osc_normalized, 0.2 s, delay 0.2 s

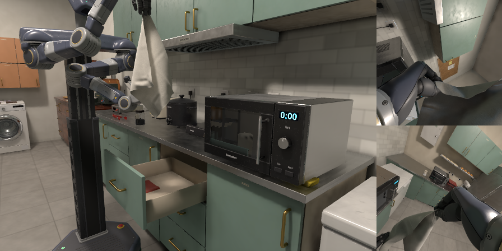R 573 95 1510, 29 9 -95, 96 -10 28, 0, tips 13 42 125, 20 51 126, 4 51 127, -13 47 121, -27 49 109. L 537 191 1292, 87 -4 49, 5 -98 -17, 0, tips 13 -40 125, 18 -50 125, 5 -50 126, -12 -47 122, -28 -49 109. Camera 1411 -347 1271, -78 59 -19, 60 80 0

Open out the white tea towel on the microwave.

[0.018, 0.059, 0.021, -0.041, -0.045, 0.160, 1.00, 0.000, 0.000, 0.000, 0.000, 0.000, 0.000, 0.000, 0.000, 0.000, 0.000, 0.000, 0.000, 0.000, 0.000, 0.000, 0.063, 0.155, 0.088, 0.068, 0.102, -0.113, 1.00, 0.000, 0.000, 0.000, 0.000, 0.000, 0.000, 0.000, 0.000, 0.000, 0.000, 0.000, 0.000, 0.000, 0.000, 0.000]
